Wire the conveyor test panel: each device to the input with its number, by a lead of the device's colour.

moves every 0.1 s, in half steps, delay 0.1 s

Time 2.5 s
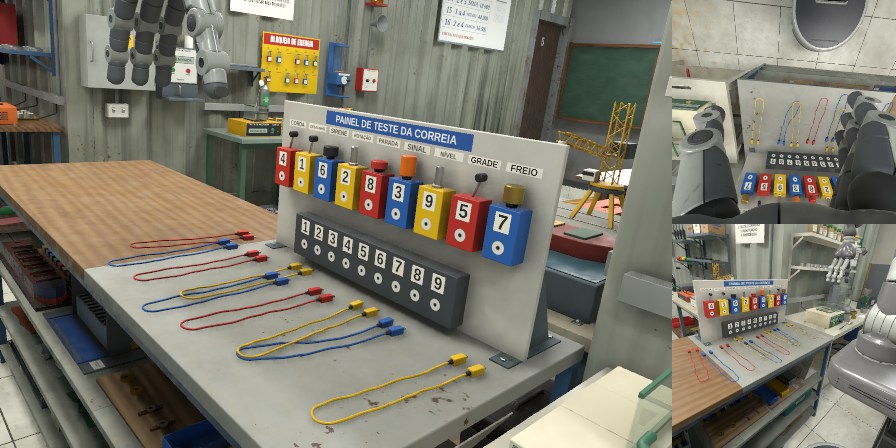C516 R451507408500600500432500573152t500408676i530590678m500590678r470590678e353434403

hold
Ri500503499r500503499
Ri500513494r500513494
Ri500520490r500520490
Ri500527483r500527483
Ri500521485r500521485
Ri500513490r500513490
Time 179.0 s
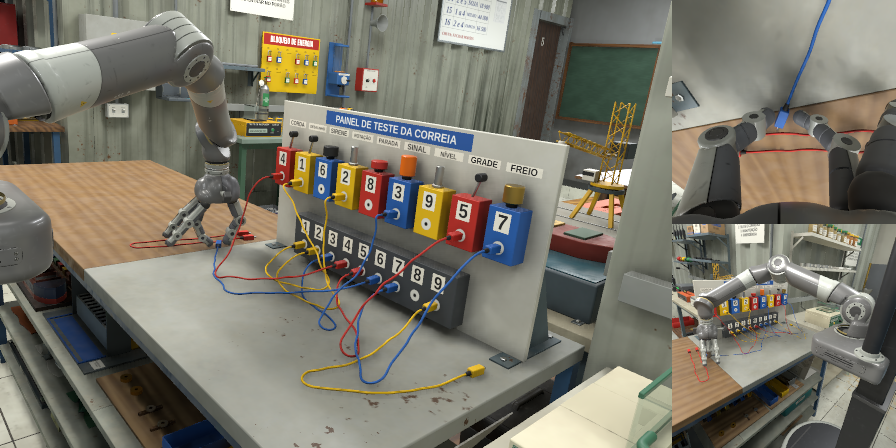C516 R429614587503600507409505460023t500476676i530625657m500522678r470624657e428499495

R500510500t500506499
R502510500t500506499m500496500
Rt500506500m500496501
R504512501t500501500m500499500
Rt500511495i500498502m500482493r500498502
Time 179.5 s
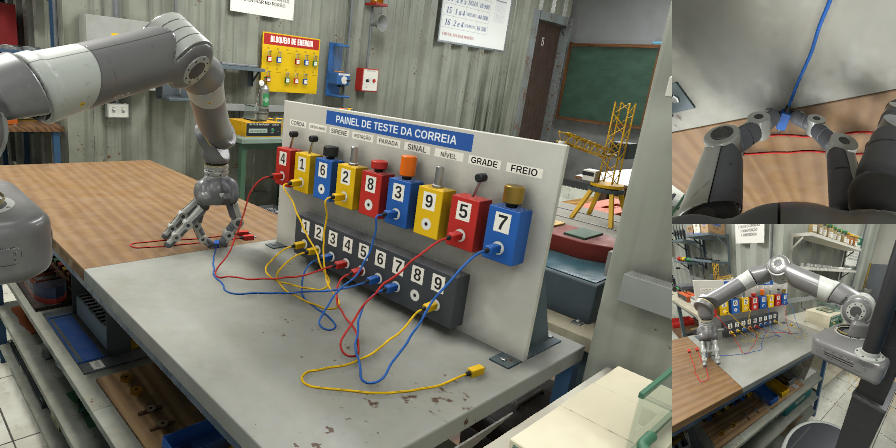C516 R429614587502600507409505460012t500483676i530625657m500519678r470624657e428500495

Rt500522488i500494505m500464481r500495504
R502506500t500530483i500491507m500455472r500493506
R499482494i500492506r500492506
R493454489i500492506m500456473r500492506
R487424481500502500500i500492505r500492505
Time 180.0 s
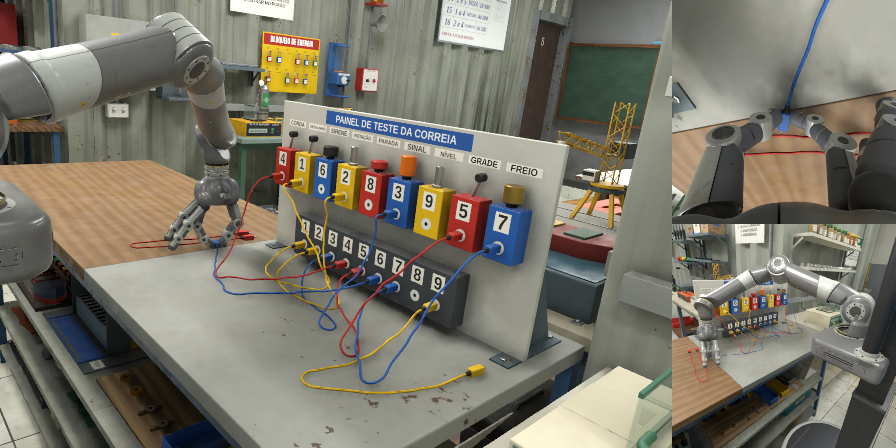C516 R429612587503600507409505460007t500486674i530616664m500516676r470616663e428496493

R486410469500506500500i500492505r500492505e505430462
R487410458503512503500i500492505r500492505
R491414447505520505500i500492505r500493504
R489420435508526506500i500492505r500493504
R490426430508530506500i500492504r500494504
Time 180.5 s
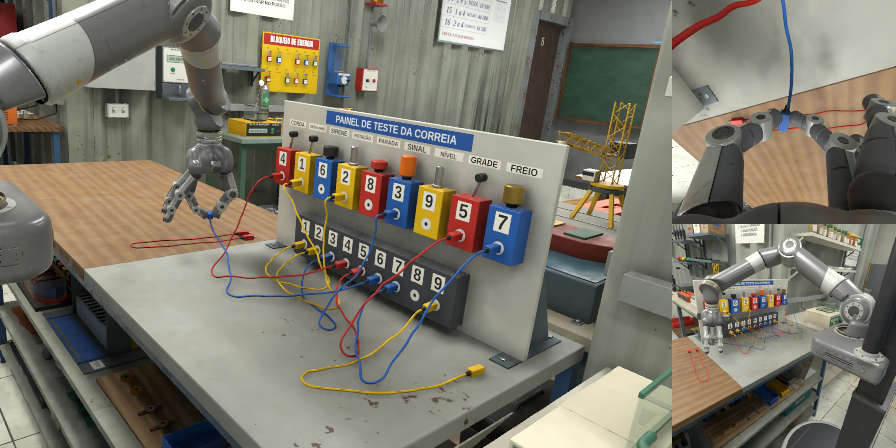C516 R425588576502599511404505471007t500486674i530603672m500516676r470605671e429473477

R502432427506532509500
R511438431506532509500r500494503
R524446434508532508500i500497501r500494503
R534452438508532508500
R543458442508532508500
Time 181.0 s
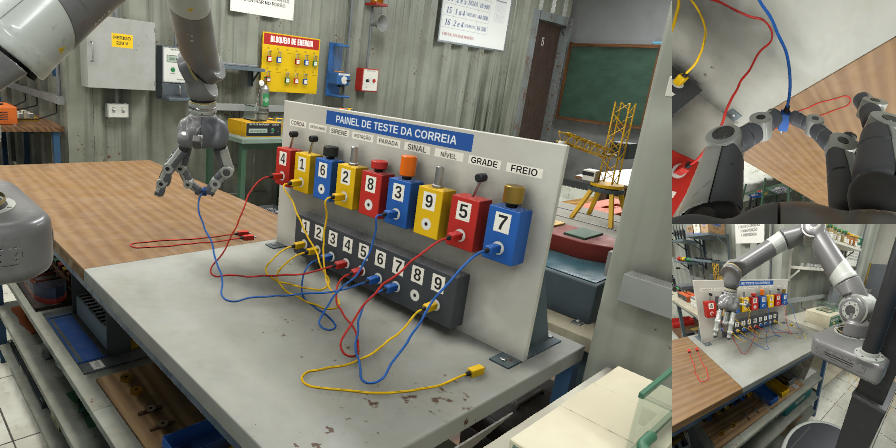C516 R428571556500598519400500502007t500486674i530595676m500516676r470596675e427454454

R553462447508532508500
R560468452508532508500
R565472456508532508500
R571474461508532506500
R577480464508532506500
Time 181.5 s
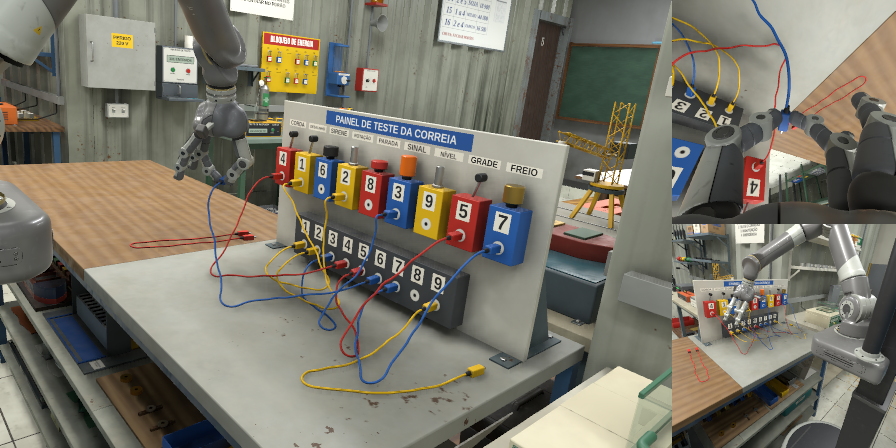C516 R442562544500596528405492530007t500486674i530594676m500516676r470595676e425447440

R588486473508532506500
R594494488508530506500
R594508511508528506500
R590518531507524504500
R585528542505518503500
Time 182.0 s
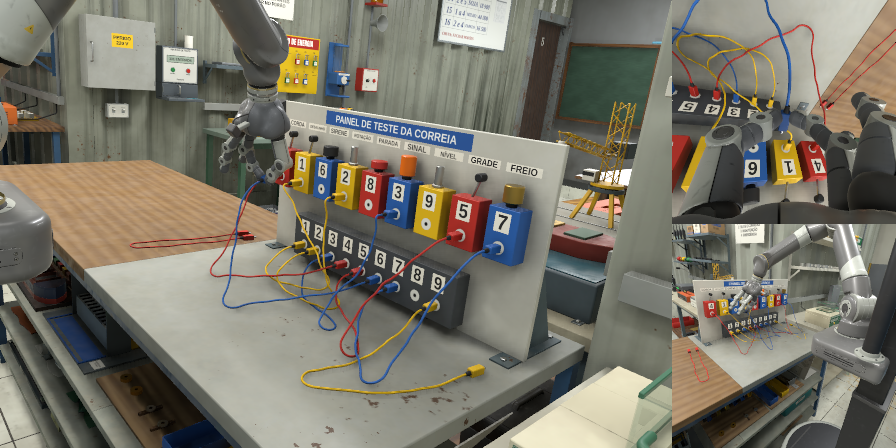C516 R469560540504594535420482557007t500486674i530594676m500516676r470595676e433451436

R578532546502512501500
R560530542
R541522533
R519512518501500498500
hold
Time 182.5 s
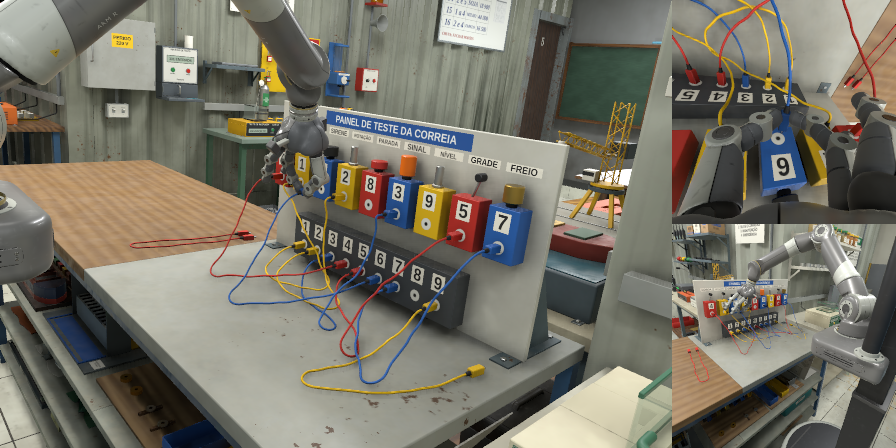C516 R486567550505593536425480563007t500486674i530594676m500516676r470595676e443463445

hold
hold
R505500503
R508502506
R508502508
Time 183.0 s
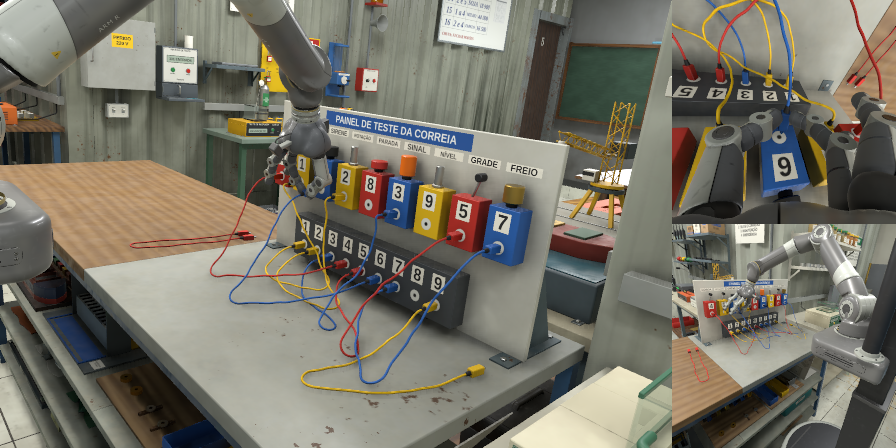C516 R487567551506593536425480563007t500486674i530594676m500516676r470595676e443463445

R510500508
R510498508
R510498506
R507496504
R507492504
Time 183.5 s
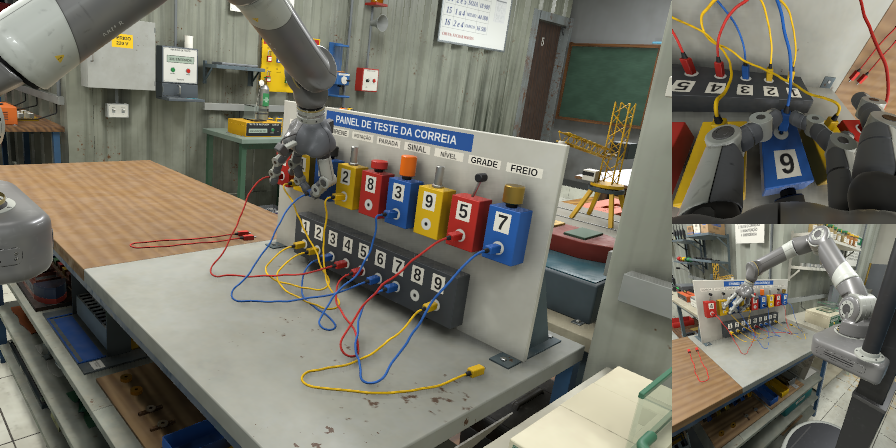C516 R489567553505593536425480563007t500486674i530594676m500516676r470595676e444465447

R507488504
R507488504
R510490506
R513494509
R518496512
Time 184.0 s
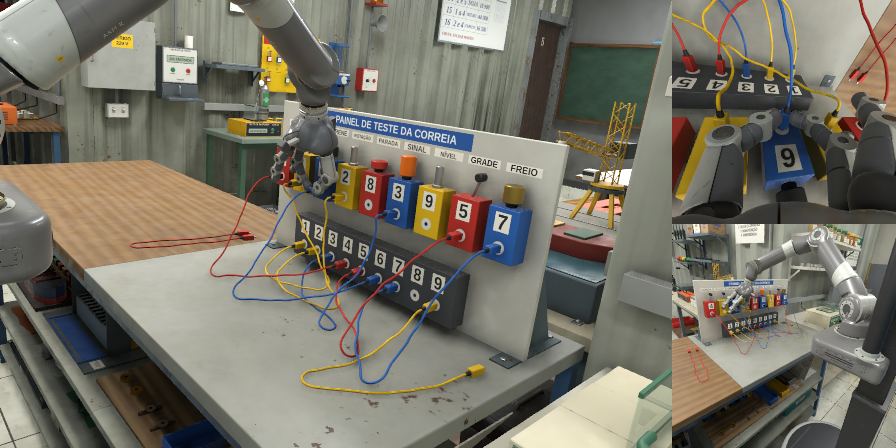C516 R490566553505593536425480563007t500486674i530594676m500516676r470595676e445466447

R520496513
R519496512
R519498512
R518498512
hold
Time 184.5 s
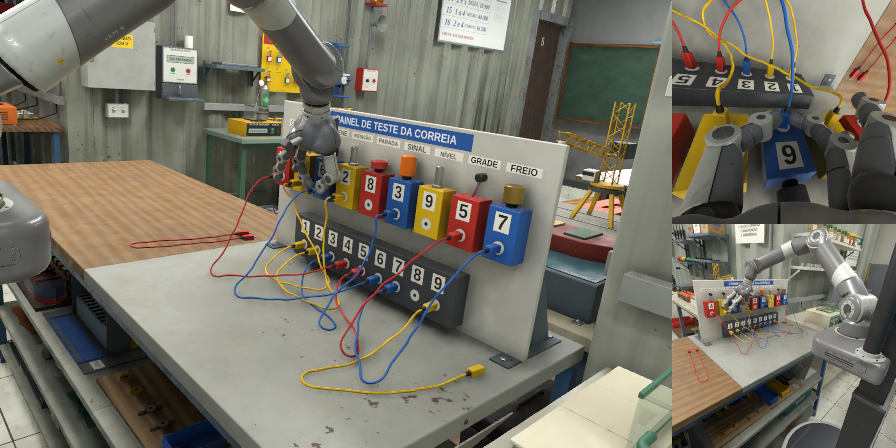C516 R491565554504593535425480562007t500486674i530594676m500516676r470595676e445467448

hold
R509498504t500515493m500476489
R502498500t500499500m500499500
R502500500t500499500m500501500
R502498501t500497500m500502500
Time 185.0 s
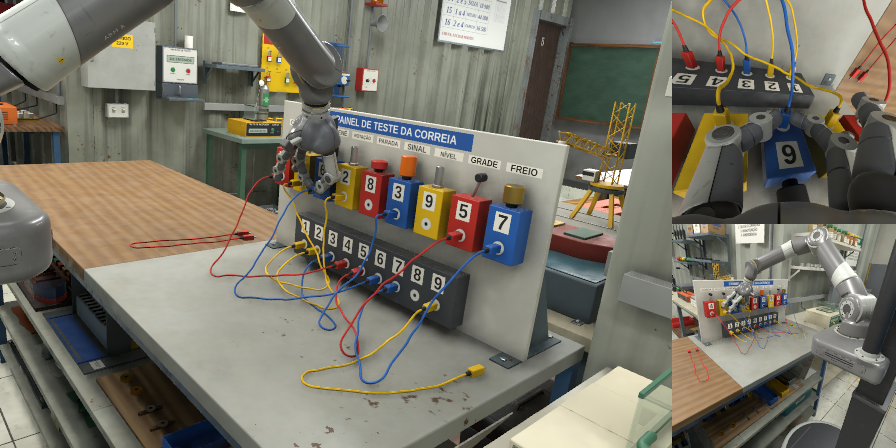C516 R491565554505593536425480562010t500485674i530594676m500518677r470595676e445466447

hold
R500498502t500498500
R500496500
R499492496
R498472490
R492450484
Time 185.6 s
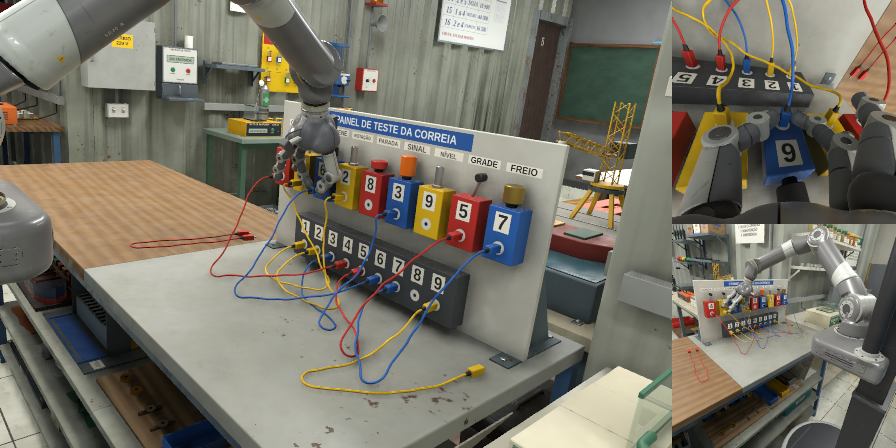C516 R490564554506593536425480563014t500482675i530594676m500520677r470595676e443464446

R480428480t500496500i500511494r500511494
R466418488t500495501i500517491m500501501r500517491
R447434509498500499500t500495501i500517490m500502501r500517490
R430462534497500497500i500515490r500516489e462476514
R423490553497502495500i500513491r500513490e467488531
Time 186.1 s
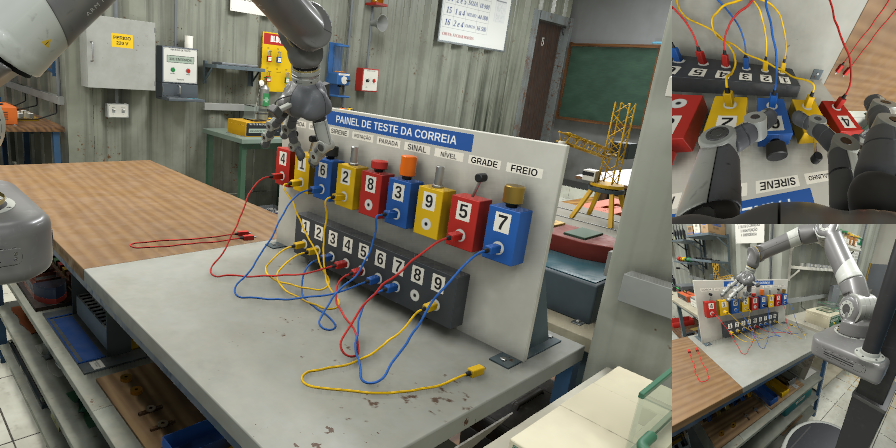C516 R481546552507593536425481563020t500478675i530611667m500521677r470612667e433454443

R425510561496502493500i500510493r500510492
R424522565496500493500i500506495
R426528564498500492500r500503498
R429536563498500490500
R433542562496500491500i500503497
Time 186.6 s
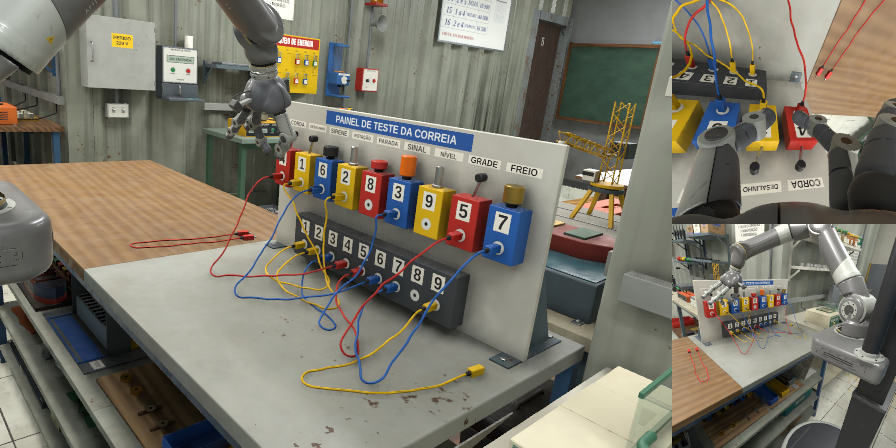C516 R460550570514593533424488564021t500477675i530622659m500521678r470625657e425455458

R440550565496502491500
R448560563498502490500i500504496
R455568559498500490500
R463574557498500490500i500504496
R473580556498500492500
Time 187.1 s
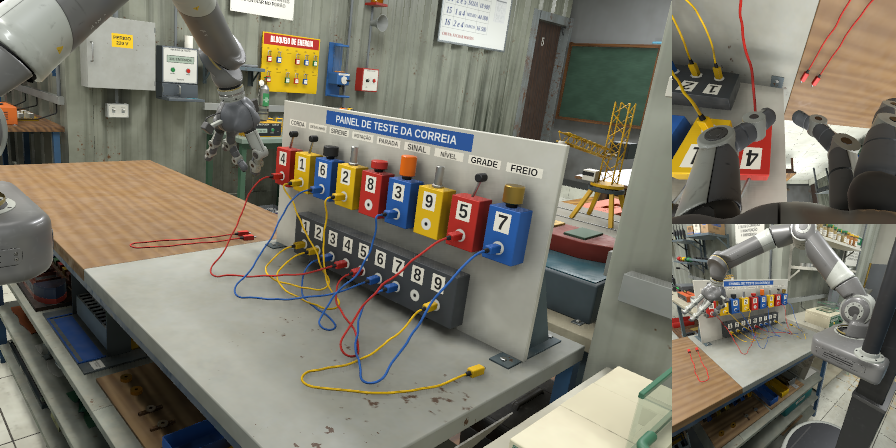C516 R445567587522593529424498565021t500477675i530622660m500521678r470625657e418466479

R483584554498500492500
R492586550498500492500
R494588549500500494500
R497590546500500494500
R501586543
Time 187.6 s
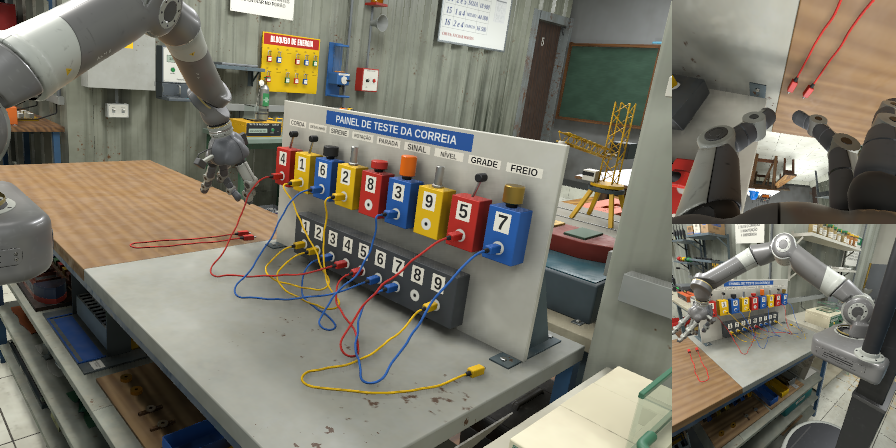C516 R441588601527593526425504566021t500477675i530622660m500521678r470625657e414482493

R505570534
R506550523
R505526511
hold
hold
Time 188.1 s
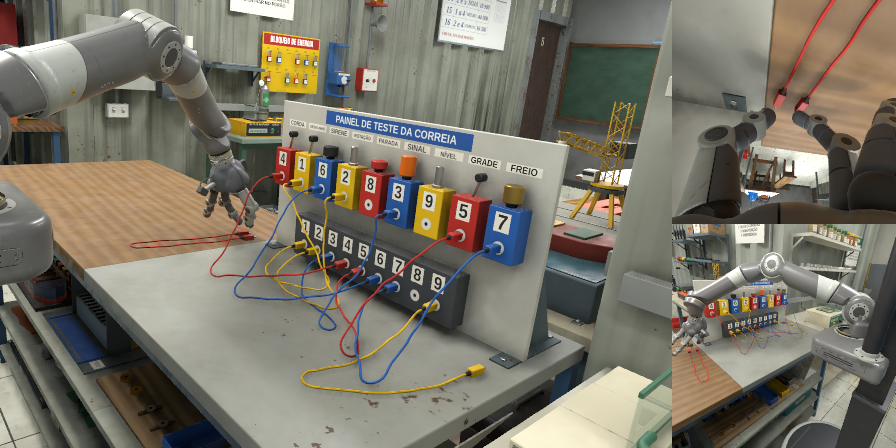C516 R441605609529592526425505566021t500477675i530622660m500521678r470625657e412498502

hold
hold
hold
R506512499500492500500
R512524497500484500500e528514495
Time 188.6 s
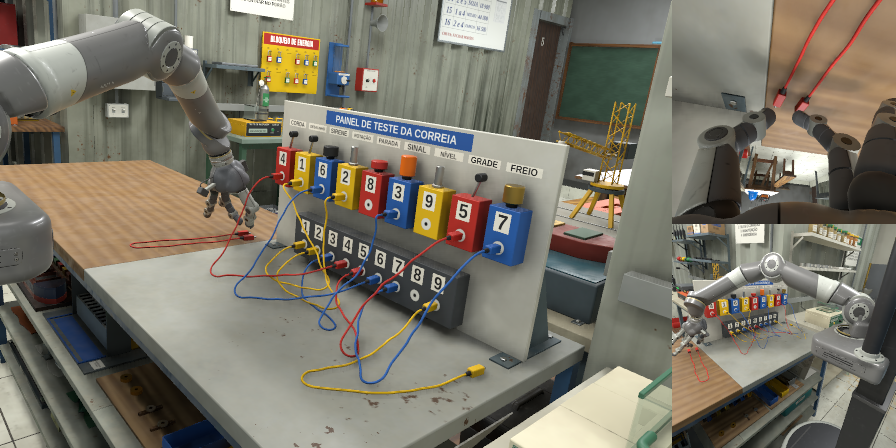C516 R442606609528592527423505564021t500477675i530622660m500521678r470625657e413499502

R514534497500484500500
R508534498500486500500
R500526500
R500514500t500503500i500503497m500497500
R500508500t500504500m500496500
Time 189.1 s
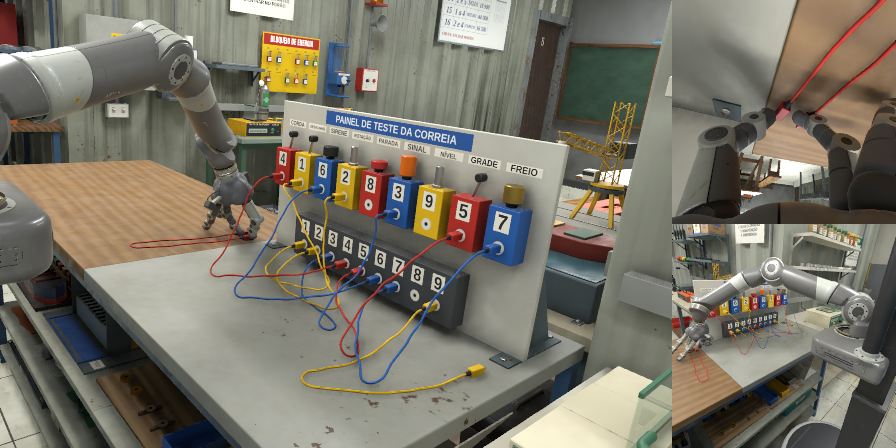C516 R444613608526592529417505556021t500477675i530622660m500521678r470625657e417503502

R500506500
Ri500503497m500497499
R499500496t500512496i500501499m500482493r500497502
R490500484497502503500t500522490i500498502m500467483r500494505
R477498473495506503500t500524488i500494505m500465481r500493506
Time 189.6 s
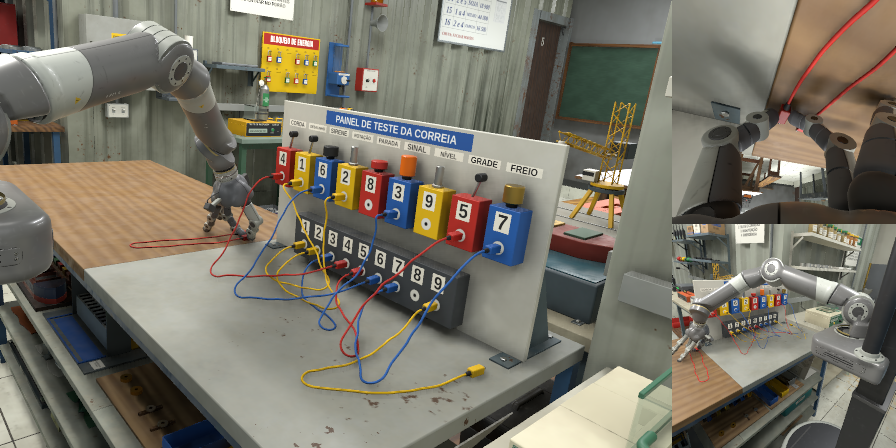C516 R443614607525593528418505556008t500482675i530619662m500513676r470621660e417502501

R469498469491512506500t500519491i500490507m500475488r500492506
R469498467486516512500t500513494i500490507m500484493r500492506
R471500466485518514500t500508497i500492505m500491497r500492506
R473500466485518512500t500510496i500492505m500488496r500492505
R471500466486514510500t500511495i500492505m500485494r500492505
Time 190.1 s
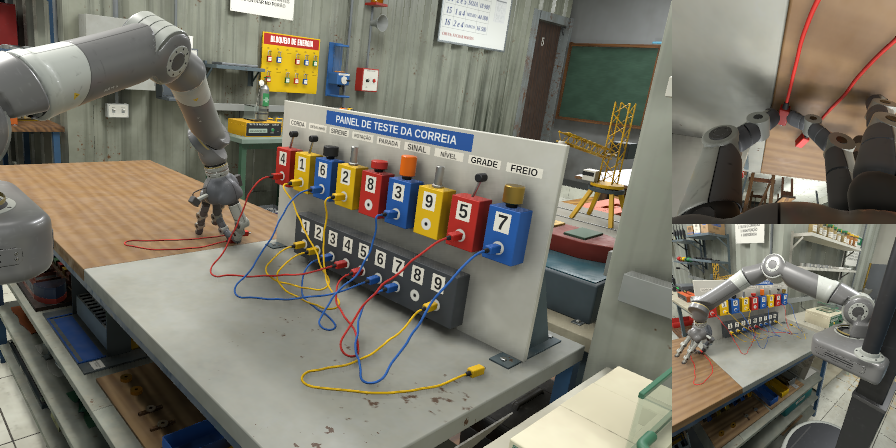C516 R434614598519597515426504567008t500482675i530607670m500514676r470609669e416499501

R474500472488510509500t500509496i500495503m500488495r500495503
R487500481493506504500t500503499i500501499m500496498r500502499
R496500493t500499500i500504498m500501500r500505497
R500498500498500500500t500497500i500504497m500502500r500505497
R500498502t500496500m500503500
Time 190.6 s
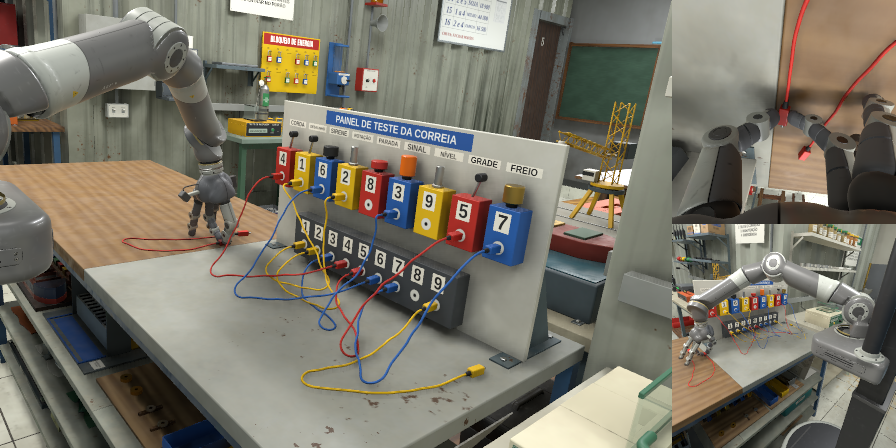C516 R431613593516598508429506571011t500481675i530607671m500515676r470609669e415498501

R502492500497494503500i500501499
R500486498495488505500i500504497m500502500r500503498
R500484500492482508500t500498501i500510493m500503501r500508494
R498486499490478509500t500498501i500513491m500504501r500510492
R497488497491480506500t500498501i500512491r500510492
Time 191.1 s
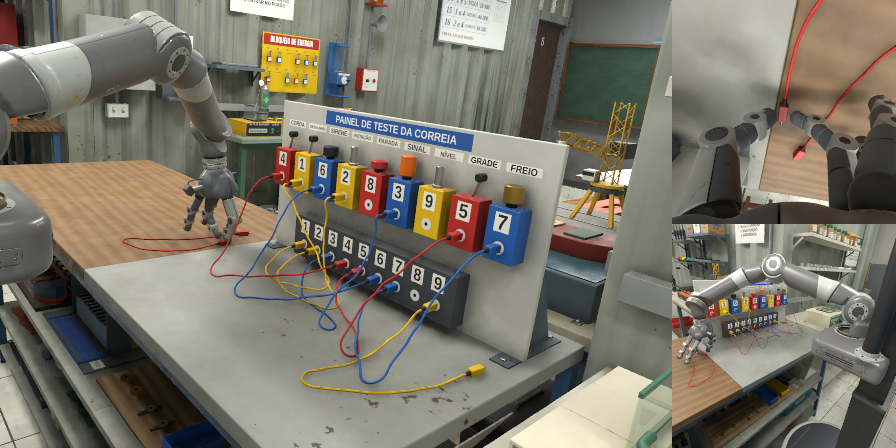C516 R430610593511599505422505562018t500478675i530614666m500519677r470615665e417499501

R495490495493486506500i500507494m500502501r500507494
R497494497495492503500i500504496
R502500500498498500500t500499500r500501499
Rm500501500r500503497
Ri500501499
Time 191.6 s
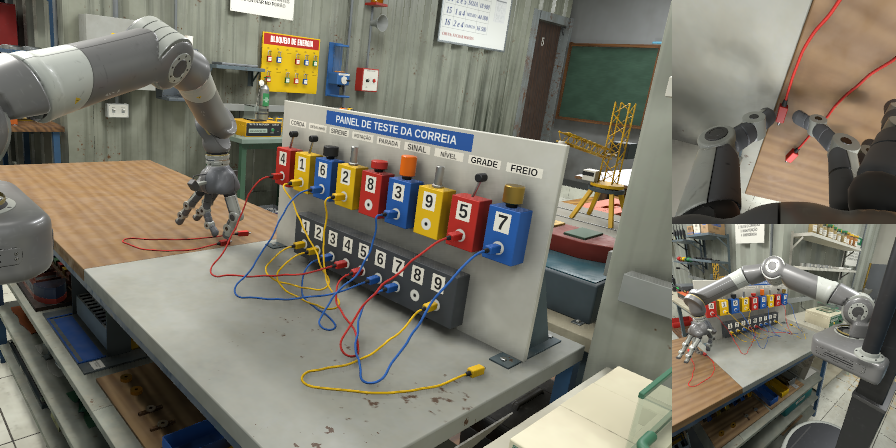C516 R430609592507600501416505555022t500476676i530624657m500522678r470622659e417501501

hold
R500504500500494500500r500504496
R500510500500488500500
R500518500500490500500
R500524500500494500500
R500518500500496500500
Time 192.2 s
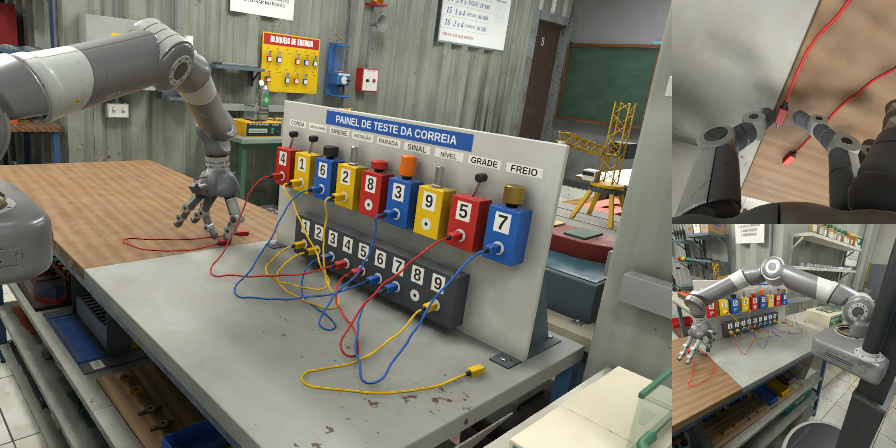C516 R430612592507600501413505549023t500476676i530624657m500522678r470622659e418503502

hold
hold
hold
R502502500
R502506500t500504500m500496500r500503497
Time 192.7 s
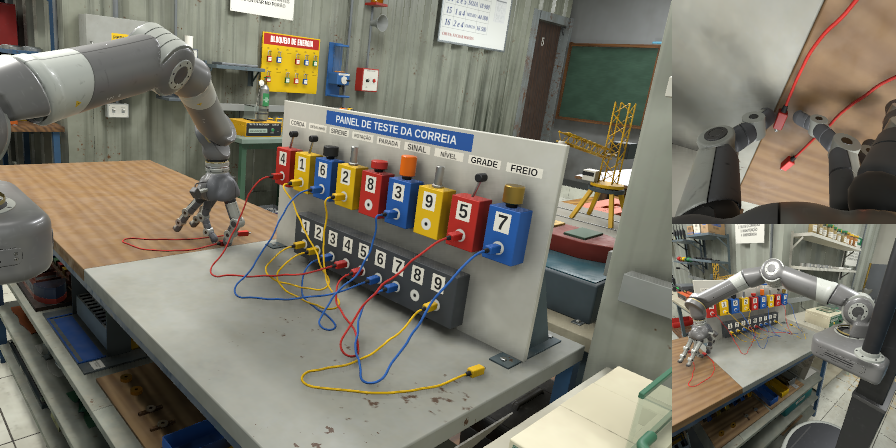C516 R430614593507600502412505548023t500476676i530624657m500522678r470622659e418504502

R500508500
R500508500t500505500m500496500
R502510500t500505500m500496500r500503497
R505510497t500505500
R505512497t500505500m500497501
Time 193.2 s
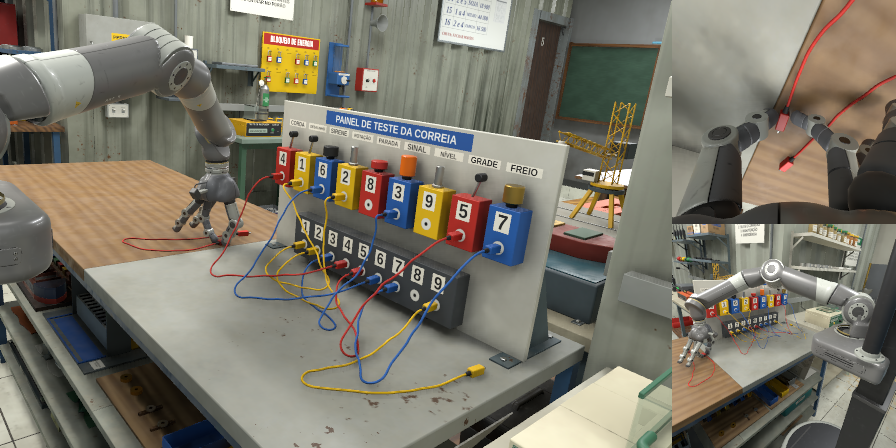C516 R429614593506600502412505548014t500481676i530624657m500519677r470621660e418504502

Rt500504498i500500501m500494498
Rt500516492i500496504m500475489r500501499
R501506496t500526486i500493506m500459477r500497502
R491486490t500529484i500493506m500456473r500494505
R480460478t500529484i500492506r500494505
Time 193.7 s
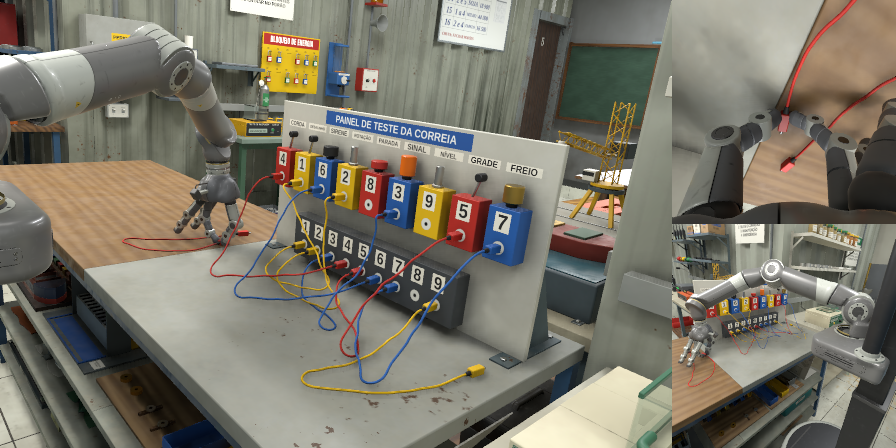C516 R429614592507600502412505548007t500485674i530620661m500516676r470616665e418503501

R463438462i500492506r500496503
R454438450i500492506r500496503
R468462465500500500500i500492505e501446473
Ri500492505r500497502e506486490
Ri500493504
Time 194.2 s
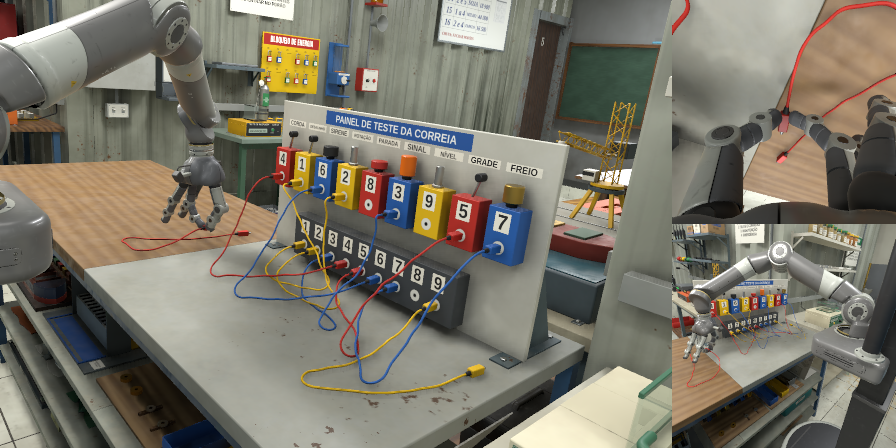C516 R421602583507600503412505548007t500485674i530609669m500516676r470610669e418487495

Ri500493504
hold
Ri500495502
hold
R487490481i500497501
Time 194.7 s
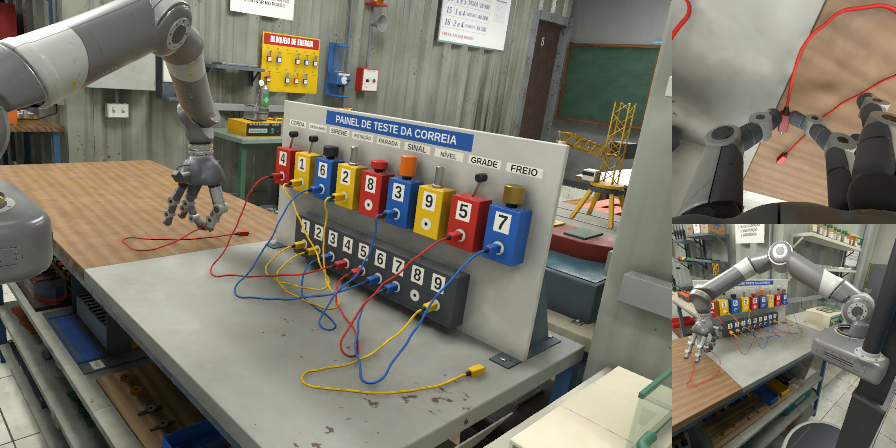C516 R421602583507600502412505548007t500485674i530598675m500516676r470608670e418487495

R464472447502502500500i500497501
R450464424504502499500
R447472412504502499500
R456482408502502501500
R471486402502502501500
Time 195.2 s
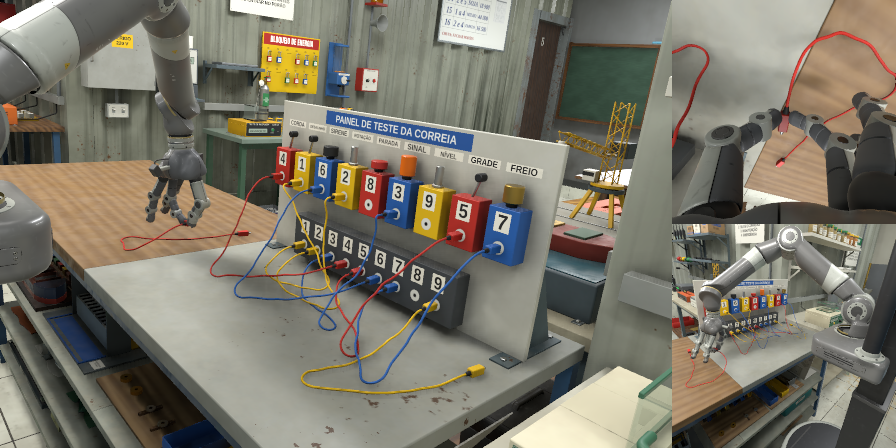C516 R410596566508600505413504549007t500485674i530595676m500516676r470608670e415467482

R491486399502504501500
R507488397502504501500
R522492399504502501500
R534494400504502499500
R541494403502504500500
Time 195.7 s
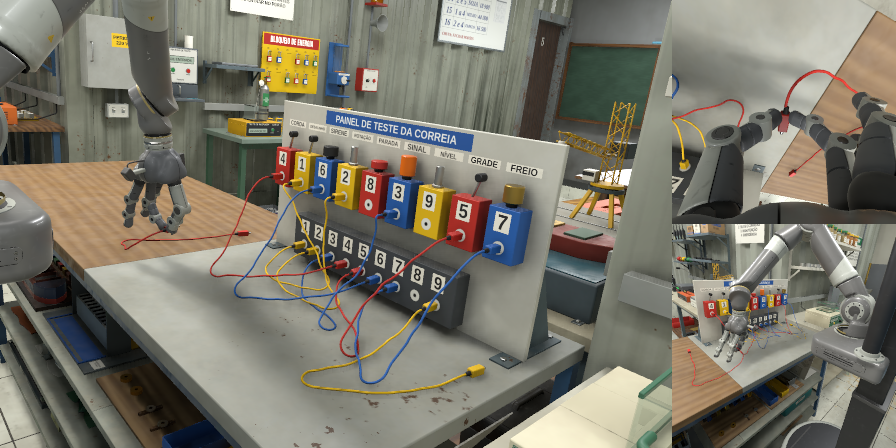C516 R411593538508599510414502552007t500485674i530595676m500516676r470608670e413451462

R547494408504504501500
R551496410504504501500
R553496410504504501500
R556498411504502499500
R558498413504502499500
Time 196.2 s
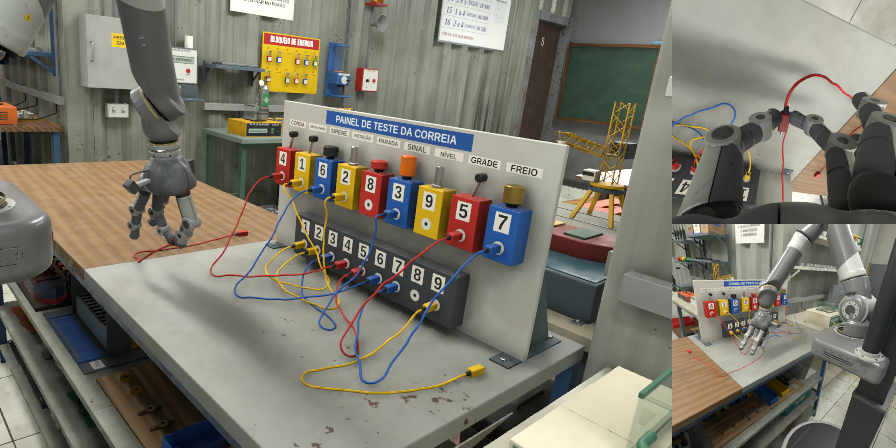C516 R424591512508599515416499555007t500485674i530595676m500516676r470608670e412442443

R561498416504504501500
R564498418506504499500
R566498417506504499500e498490445
R566496419504504499500e499494447
R568498421504504499500e505498447
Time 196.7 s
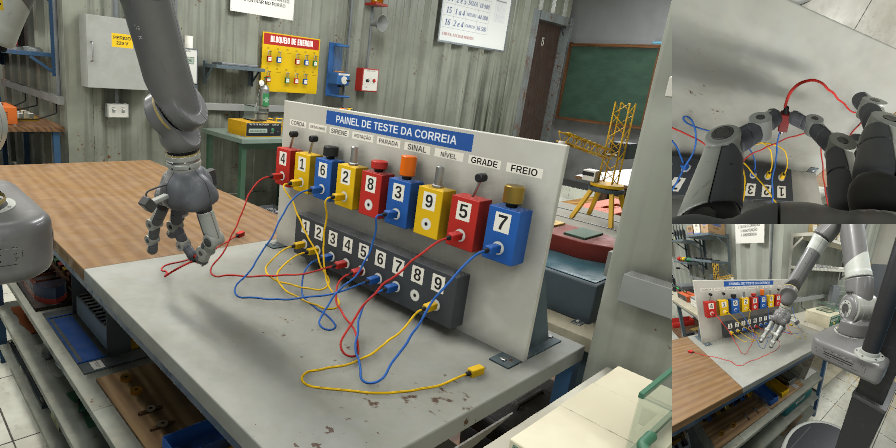C516 R442591489509598520418496557007t500485674i530595676m500516676r470608670e413439427

R571498422506504500500e511500448
R573498423506504500500e515504447
R576500425506504499500e519508446
R578500433
R584500439504502499500
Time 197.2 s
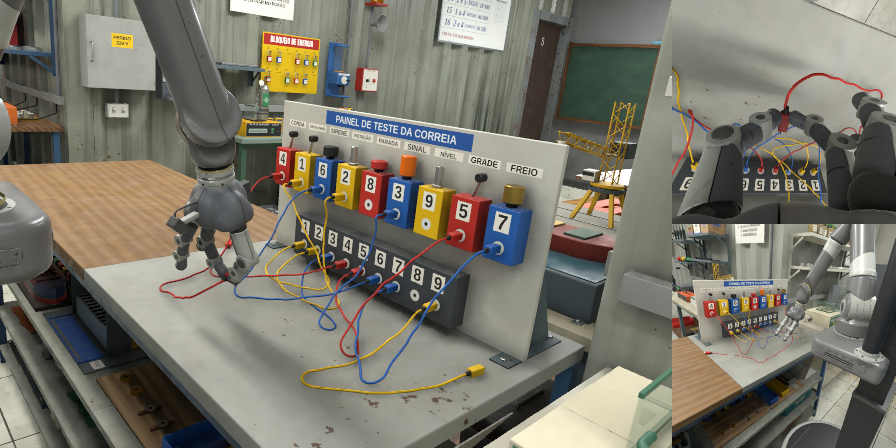C516 R460590469510596525420493560007t500485674i530595676m500516676r470608670e417440414

R591502452506504499500
R597502467506504499500
R596504496504504499500
R594508528504504499500
R589510550503502497500
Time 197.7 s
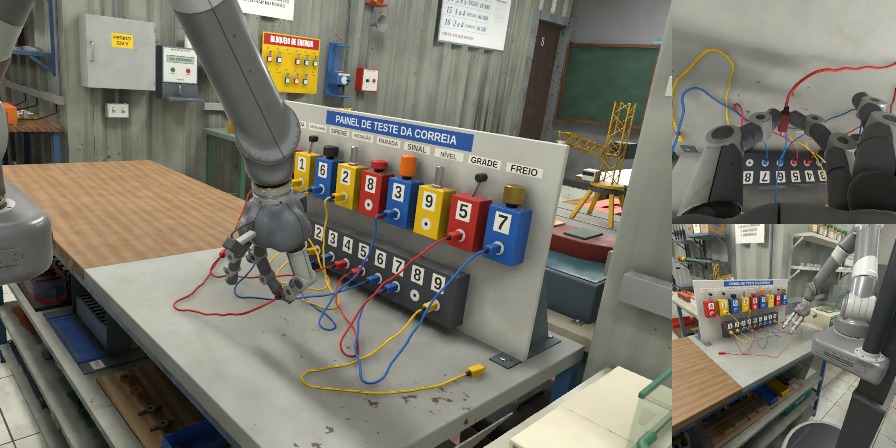C516 R488591460511595530422489562007t500485674i530595676m500516676r470608670e433451400

R587510556503502497500
R585512559504504499500
R583516559504504499500
R583520559503502497500
R583522557503502497500
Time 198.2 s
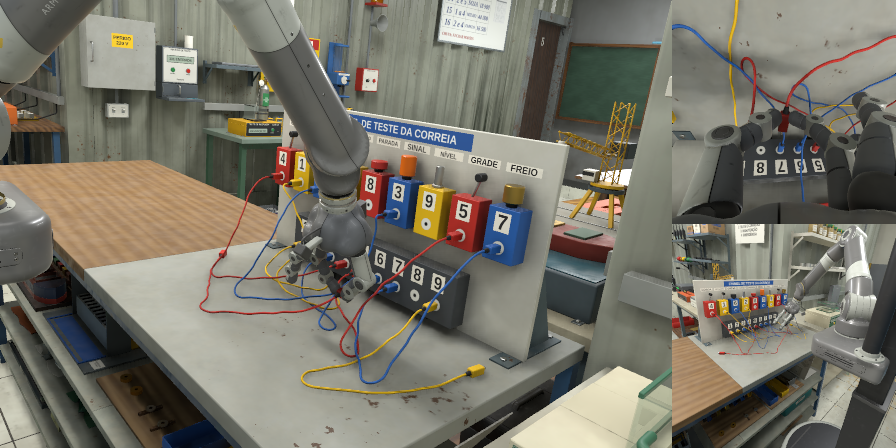C516 R510595474512594533424487563007t500485674i530595676m500516676r470608670e446461407

R583526557503502497500e552560540
R582532553503502497500e548564543
R570532546
R554526534
R535516522
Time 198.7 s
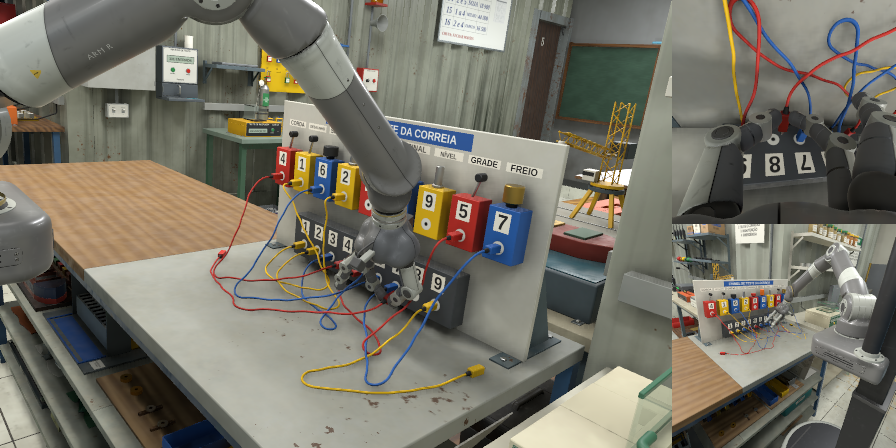C516 R534603489513593535424486564007t500485674i530595676m500516676r470608670e462481419

hold
hold
R500500498
hold
hold
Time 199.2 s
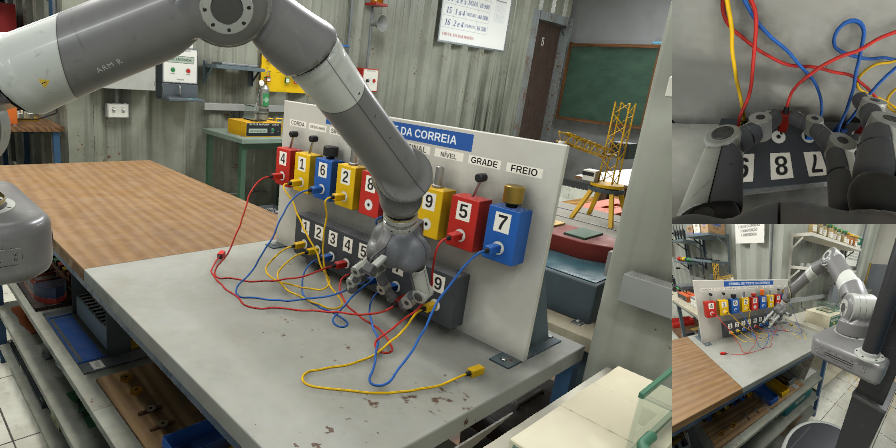C516 R537605491514593535424487564007t500485674i530595676m500516676r470608670e463483420

hold
R503500503500502500500
R507502504
R510504506
R508502506
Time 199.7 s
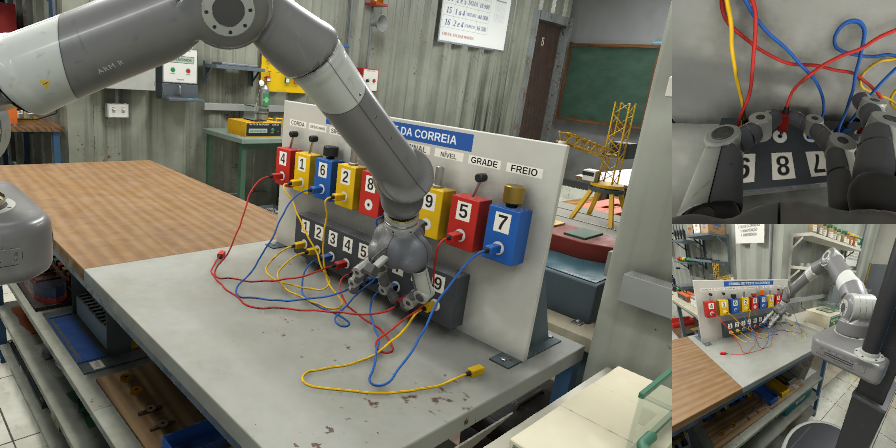C516 R538605491514593535425487565007t500485674i530595676m500516676r470608670e463483420

hold
R500500502
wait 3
R502502501
R507502504
R508500508
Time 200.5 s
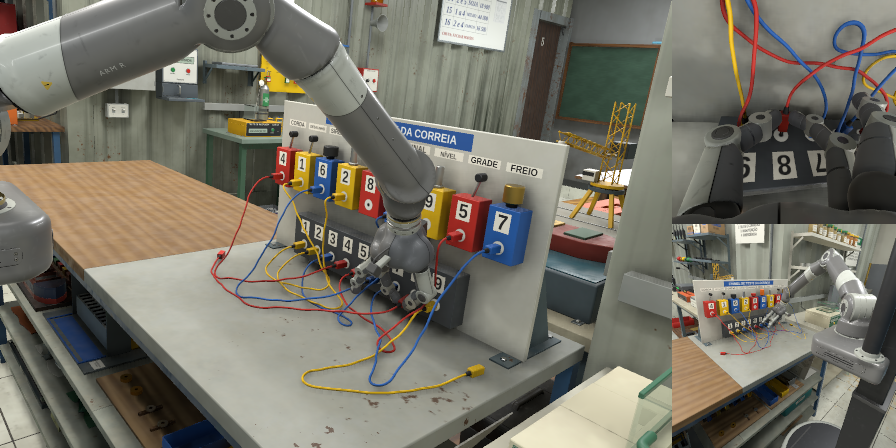C516 R539605492514593535425487565007t500485674i530595676m500516676r470608670e464485421

R508496506
R507490504
R507486504
R508484506
R510488508
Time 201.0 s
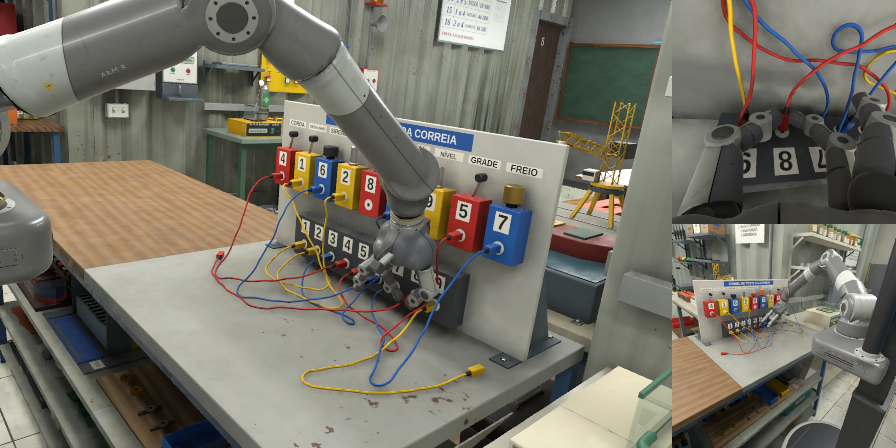C516 R540604493513593535425487565007t500485674i530595676m500516676r470608670e464485422

R513492511
R517494516
R520494520
R517496518
R515496517503500497500
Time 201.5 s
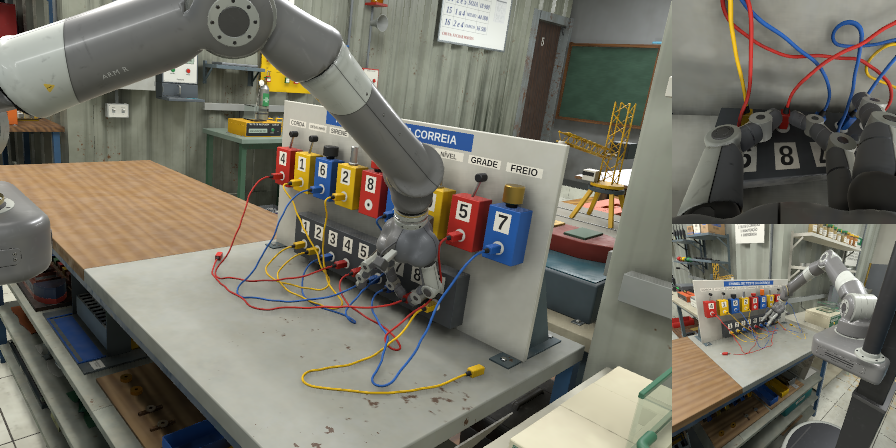C516 R542603494513593534425486565007t500486674i530595676m500516676r470608670e464486423

hold
hold
R506498509m500457474
R500500500t500519490i500507497m500467483r500504497
Rt500503498i500517491m500488496r500511491
